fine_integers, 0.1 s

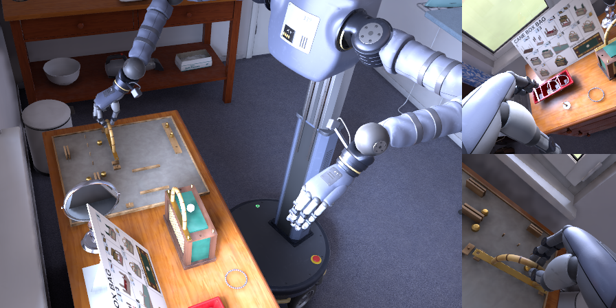R 559 -402 126, 0 0 -100, 95 -30 0, 8, tips 15 35 124, 24 57 125, 7 58 125, -10 41 57, -21 40 52. L 461 419 362, 0 0 -100, -99 17 0, 96, tips 15 12 123, 21 -106 124, 4 -106 125, -13 -107 122, -28 -104 102. Base. Camera 1156 828 1202, -53 -53 -67, -76 64 9
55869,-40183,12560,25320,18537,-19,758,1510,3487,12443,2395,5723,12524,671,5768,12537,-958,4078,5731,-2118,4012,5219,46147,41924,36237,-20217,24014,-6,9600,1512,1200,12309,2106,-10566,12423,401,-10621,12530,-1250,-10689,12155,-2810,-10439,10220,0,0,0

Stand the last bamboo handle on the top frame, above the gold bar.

54703,-37642,15847,25315,18540,-30,0,1615,4382,12198,2316,5280,12379,628,5368,12343,-1058,4177,5631,-2118,4112,5119,46079,41968,36253,-20215,24010,-16,9600,1512,1199,12309,2106,-10566,12423,401,-10621,12530,-1250,-10689,12155,-2811,-10439,10220,0,-2,0
